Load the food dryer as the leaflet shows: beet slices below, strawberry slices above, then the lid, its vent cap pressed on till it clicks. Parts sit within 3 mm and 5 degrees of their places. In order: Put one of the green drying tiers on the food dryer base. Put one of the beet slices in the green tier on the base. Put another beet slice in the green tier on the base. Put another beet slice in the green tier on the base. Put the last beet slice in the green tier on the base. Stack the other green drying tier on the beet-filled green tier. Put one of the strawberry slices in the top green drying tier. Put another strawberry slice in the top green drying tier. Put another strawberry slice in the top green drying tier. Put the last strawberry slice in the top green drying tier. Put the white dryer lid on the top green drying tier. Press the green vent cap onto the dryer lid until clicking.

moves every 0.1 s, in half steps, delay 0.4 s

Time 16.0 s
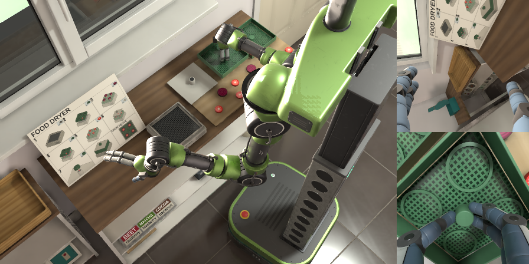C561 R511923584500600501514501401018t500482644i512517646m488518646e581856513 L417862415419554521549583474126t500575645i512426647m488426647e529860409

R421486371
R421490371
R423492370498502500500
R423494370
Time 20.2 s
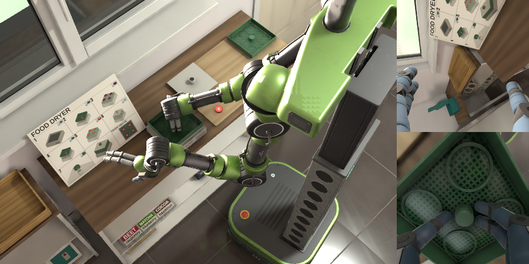C561 R457921494500600499514499401034t500474645i512526647m488525646e541837489 L417862415419554521549583474126t500575645i512426647m488426647e529860409

R605478591500530500500
R610492596502534500500
R612504598502536498500
R612512598502538498500
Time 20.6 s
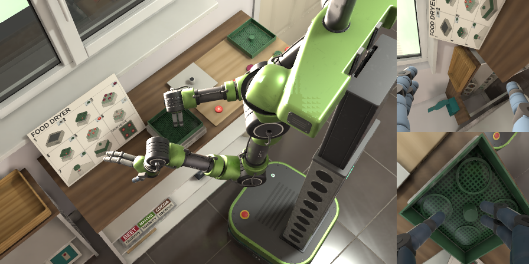C561 R462913499499600499509499400052t500465645i512534647m488534646e549844491 L417862415419554521549583474126t500575645i512426647m488426647e529860409

R612522596502538498500
R610530594502538498500
R607540593502538498500
R603548591502536500500
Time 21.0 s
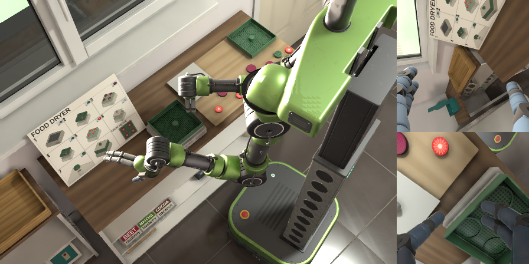C561 R478911513499600499493499400054t500464645i512535647m488534646e563852497 L417862415419554521549583474126t500575645i512426647m488426647e529860409

R596560582502532500500
R582566570502528500500
R563566553502520500500
R544558536502514500500
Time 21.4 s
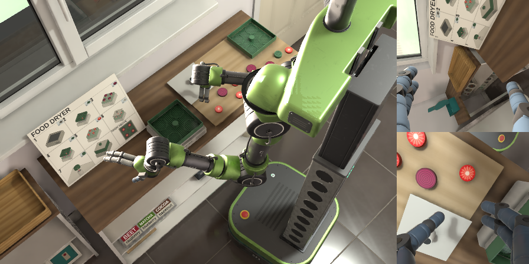C561 R494915528500600499473499404054t500464645i512535647m488535646e575856500 L417862415419554521549583474126t500575645i512426647m488426647e529860409

R525538518500508500500
R513520508
R505506503500502500500
hold
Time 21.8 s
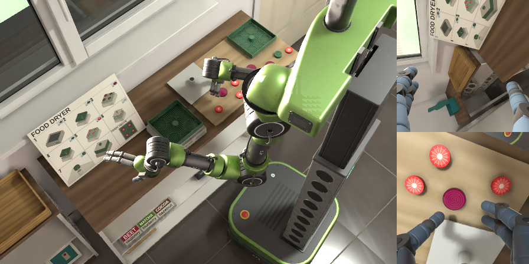C561 R507924540500600500458500409054t500464645i512535647m488535646e583858502 L417862415419554521549583474126t500575645i512426647m488426647e529860409

hold
hold
hold
hold
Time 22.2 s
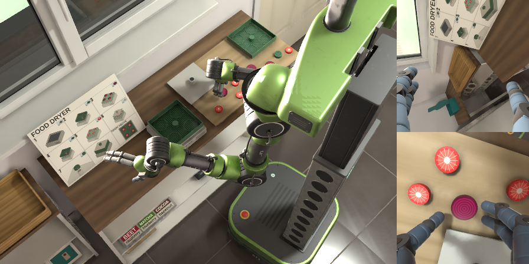C561 R510929543500600500454500411054t500464645i512535647m488535646e584858502 L417862415419554521549583474126t500575645i512426647m488426647e529860409

hold
R500500500
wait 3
R502512498
R502524498
R502530498
R502530498t500504500i500496500m500496500
Rt500512500i500488500m500488500
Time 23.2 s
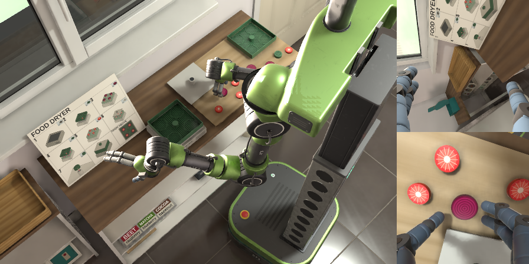C561 R510930543500600500454500411054t500464645i512535647m488535646e583858503 L417862415419554521549583474126t500575645i512426647m488426647e529860409

R502514498t500503500i500497500m500498500
R502506500t500502500i500498500m500498500
Rt500501500i500499500m500499500
Rt500506499i500496499m500496499
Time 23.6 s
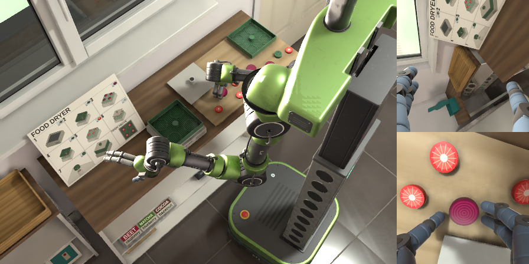C561 R510934542500600500454500411050t500466645i512533647m488533646e582858503 L417862415419554521549583474126t500575645i512426647m488426647e529860409

Rt500509498i500494499m500493499
Rt500510498i500492499m500493499
Ri500492499
hold
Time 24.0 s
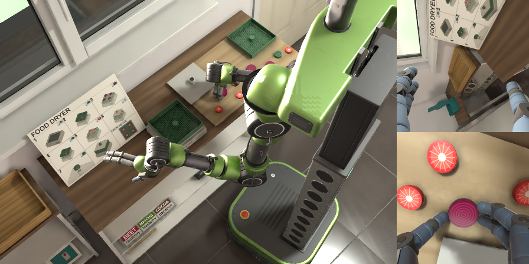C561 R510935542500600500454500411041t500470645i512529646m488528646e582858503 L417862415419554521549583474126t500575645i512426647m488426647e529860409

hold
R502488498t500507499i500494499
R499472496500498500500t500506499m500495499
R490456485498490502500t500505499
R477446471496480503500t500504499i500495499m500496499
R465444457495468505500
R455446446493460507500
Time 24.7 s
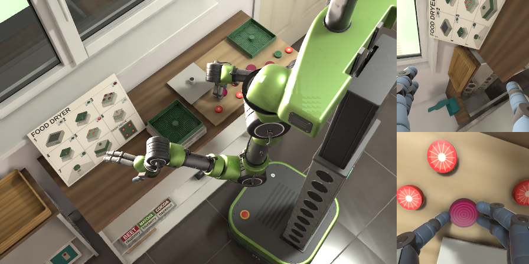C561 R509934542500600500454500411038t500473645i512528646m488527646e582858503 L417862415419554521549583474126t500575645i512426647m488426647e529860409

R450452441493454507500i500496499
R448458439491450507500
R448462439491450507500
R450466441491448509500
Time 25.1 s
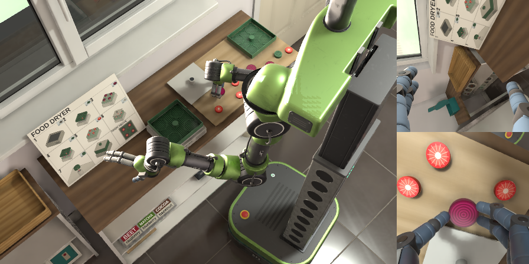C561 R506926538499600498464498407038t500472645i512528646m488527646e583858502 L417862415419554521549583474126t500575645i512426647m488426647e529860409

R453470443489448510500
R453472445489448510500
R453474445489448510500
R453476447491450509500
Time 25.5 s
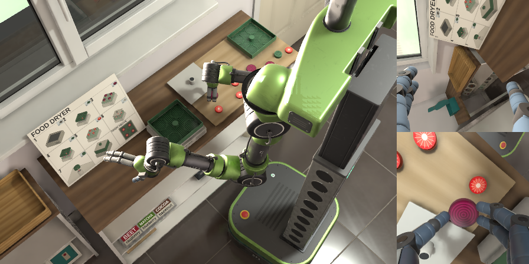C561 R497920528496600493490493401038t500472645i512528646m488527646e583858500 L417862415419554521549583474126t500575645i512426647m488426647e529860409

R453478447491450509500
R453480447491448507500
R455480446489448508500
R455482446489448508500
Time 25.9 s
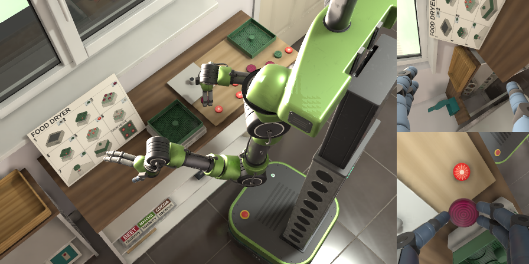C561 R490916519495599486518488402038t500472645i512528646m488527646e582858499 L417862415419554521549583474126t500575645i512426647m488426647e529860409

R455482446489448510500
R453484447489450510500
R453484445491450509500
R449484443491450509500
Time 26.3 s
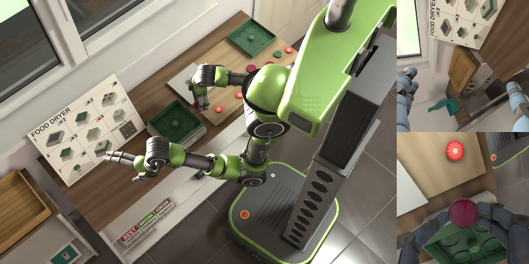C561 R482913511496598480544484412038t500472645i512528646m488527646e579857499 L417862415419554521549583474126t500575645i512426647m488426647e529860409

R448486441491448509500
R446488440489448510500
R446490438489448510500
R441492434489450510500
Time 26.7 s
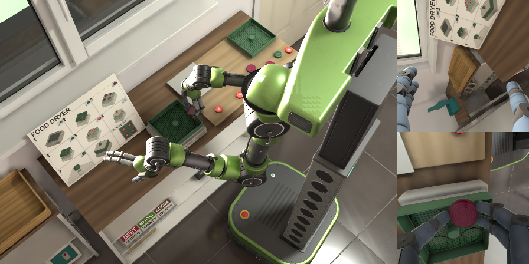C561 R475911502498597474567482428038t500472645i512528646m488527646e575856499 L417862415419554521549583474126t500575645i512426647m488426647e529860409

R441496432491452509500
R441502430491454507500
R450510439493462507500
R460516452493470505500
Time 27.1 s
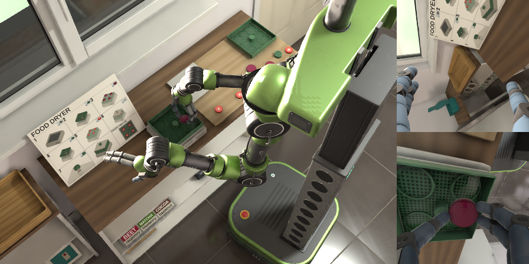C561 R467909492502595469585483451038t500472645i512528646m488527646e568854498 L417862415419554521549583474126t500575645i512426647m488426647e529860409

R477514471
hold
R497502496
hold
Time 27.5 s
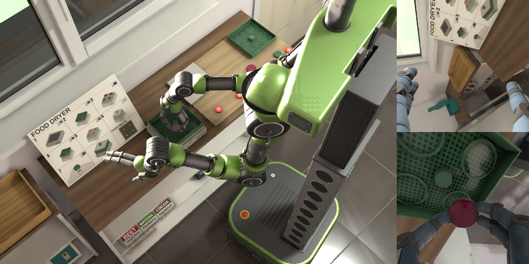C561 R458910482506594466595484473038t500472645i512528646m488527646e558849497 L417862415419554521549583474126t500575645i512426647m488426647e529860409

R502498500500500502500
hold
hold
R502512500
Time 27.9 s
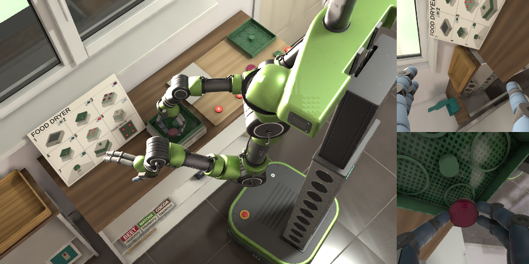C561 R455911479507593465596485478038t500472645i512528646m488527646e555847496 L417862415419554521549583474126t500575645i512426647m488426647e529860409

R502526498
R504540497
R502544498
R504540499
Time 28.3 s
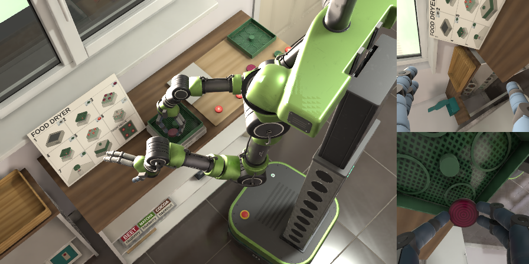C561 R455911479507593465597485478038t500472645i512528646m488527646e555847496 L417862415419554521549583474126t500575645i512426647m488426647e529860409

R502528500
R504516501
Rt500504499i500497499m500497499
R504500501t500501500i500499500m500499500
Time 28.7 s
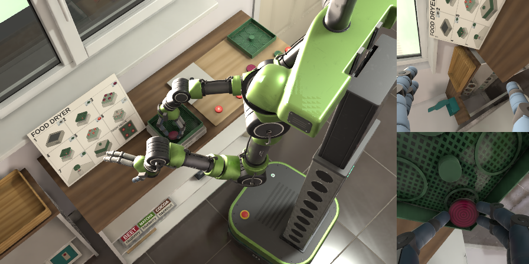C561 R455917479507593465597485479038t500472645i512528646m488527646e554847496 L417862415419554521549583474126t500575645i512426647m488426647e529860409

Rt500499500i500501500m500501500
R502496500t500498500i500502500m500502500
Rt500497500i500503500m500503500
hold
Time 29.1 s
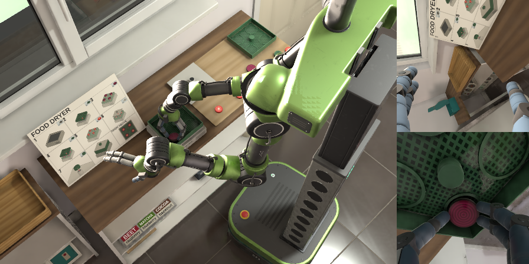C561 R455920479507593465597485479038t500472645i512528646m488527646e553846496 L417862415419554521549583474126t500575645i512426647m488426647e529860409

Rt500498500
Rm500501500
Rm500501500
R502496502
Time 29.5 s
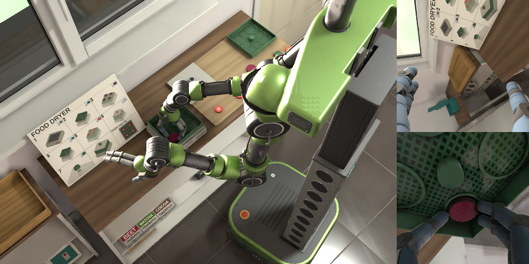C561 R455920479507593465597485478044t500469645i512530646m488530646e553847496 L417862415419554521549583474126t500575645i512426647m488426647e529860409

R505482503
R511464508500502500500t500496500i500504500m500504500
R534448525502512498500
R560442547503522495500
R588448569507534495500
R606462583509542493500
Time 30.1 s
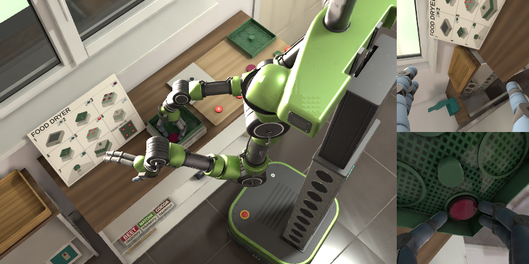C561 R455919479506593465597485478046t500468645i512531646m488531646e553847496 L417862415419554521549583474126t500575645i512426647m488426647e529860409

R613478590509546493500
R613490590511550492500
R609498588511550492500
R606504585511552490500
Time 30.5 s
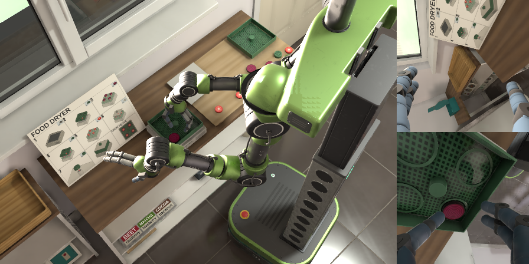C561 R464911486504594466593484467053t500464645i512535646m488534646e562851497 L417862415419554521549583474126t500575645i512426647m488426647e529860409

R602508581511552490500
R599512578511552490500
R597512576511552492500
R595514576511550492500
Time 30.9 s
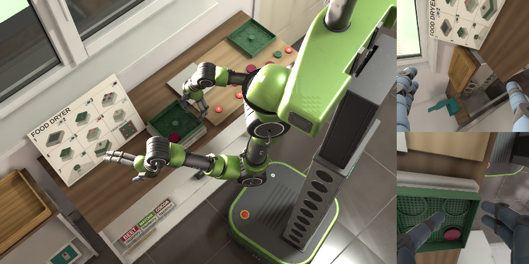C561 R480909500499596471581484443053t500464645i512535646m488535646e579857499 L417862415419554521549583474126t500575645i512426647m488426647e529860409

R595516576513550492500
R593518575513550490500
R592520573511552490500
R592520573511552490500
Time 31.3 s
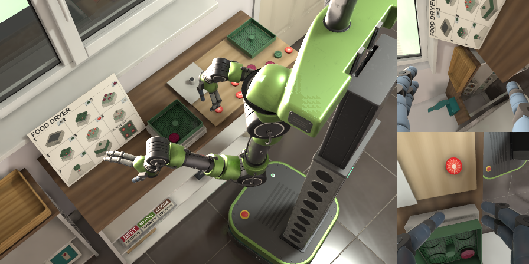C561 R495911513496597477561484422053t500464645i512535646m488535646e592859498 L417862415419554521549583474126t500575645i512426647m488426647e529860409

R594522574511552492500
R595524576513550492500
R599528578513550492500
R602528581513550490500
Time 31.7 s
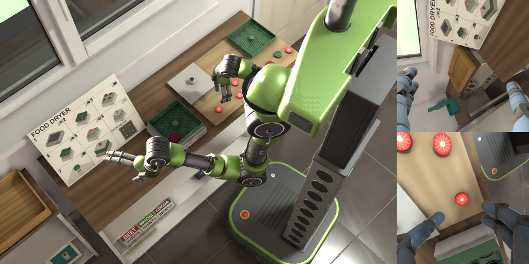C561 R509914525495598483537486408053t500464645i512535646m488535646e601860497 L417862415419554521549583474126t500575645i512426647m488426647e529860409

R604532583511552490500
R607536587511550492500
R606542585511546492500
R602544581511542492500
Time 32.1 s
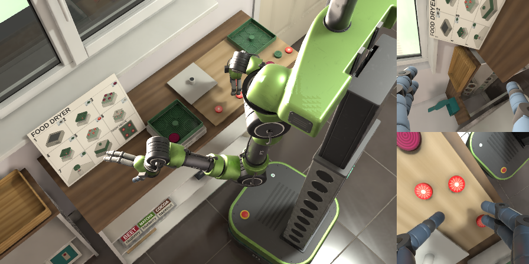C561 R524918537495599491510491401053t500464645i512535646m488535646e608860495 L417862415419554521549583474126t500575645i512426647m488426647e529860409

R585542566509532495500
R564538549505524495500
R539524530504514497500
R521514515
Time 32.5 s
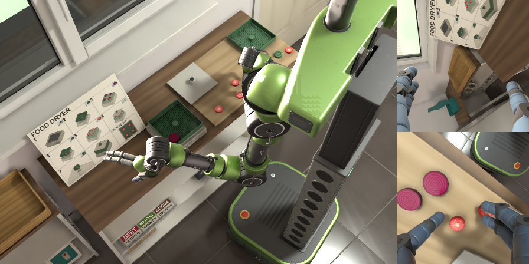C561 R539923551498600497484496401053t500464645i512535646m488535646e611859491 L417862415419554521549583474126t500575645i512426647m488426647e529860409

hold
hold
hold
hold
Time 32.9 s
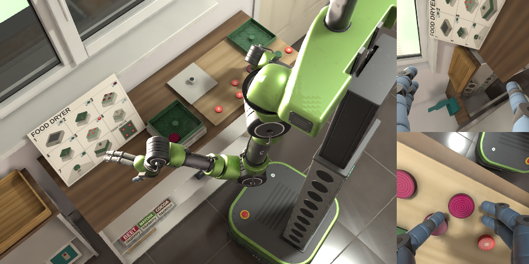C561 R549929559500600499471499404053t500464645i512535646m488535646e611859490 L417862415419554521549583474126t500575645i512426647m488426647e529860409

R502510500
R502522500
R500530500
R500530500t500504500i500496500m500496500
R502522498t500512500i500488500m500488500
